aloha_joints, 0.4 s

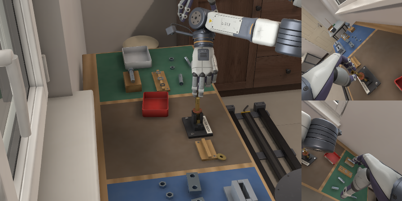R joints 106 38 -73 102 74 -97 61, 559 -132 293, 0 0 -100, 100 0 0, 96, tips 15 -12 123, 21 106 124, 4 106 125, -13 107 122, -28 104 102. L joints 107 9 -107 72 85 -109 134, 615 101 140, 0 0 -100, -20 -98 0, 8, tips 16 -35 124, 24 -58 125, 7 -58 125, -10 -43 56, -22 -42 51. Torso joints 579. Camera 910 1275 867, -10 -84 -53, -99 14 -3
[1.866, 0.164, -1.875, 1.249, 1.475, -1.902, 2.342, 0.08, 0.016, -0.035, 0.124, 0.024, -0.058, 0.125, 0.007, -0.058, 0.125, -0.010, -0.043, 0.056, -0.022, -0.042, 0.051, 1.841, 0.655, -1.275, 1.788, 1.294, -1.690, 1.073, 1.00, 0.015, -0.012, 0.123, 0.021, 0.106, 0.124, 0.004, 0.106, 0.125, -0.013, 0.107, 0.122, -0.028, 0.104, 0.102, 0.579]

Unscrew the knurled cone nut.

[1.921, 0.307, -1.887, 1.514, 1.336, -1.671, 2.005, 0.13, 0.016, -0.032, 0.124, 0.024, -0.062, 0.125, 0.007, -0.061, 0.125, -0.010, -0.044, 0.055, -0.022, -0.042, 0.051, 1.843, 0.653, -1.275, 1.786, 1.295, -1.692, 1.073, 1.00, 0.015, -0.012, 0.123, 0.021, 0.106, 0.124, 0.004, 0.106, 0.125, -0.013, 0.107, 0.122, -0.028, 0.104, 0.102, 0.578]
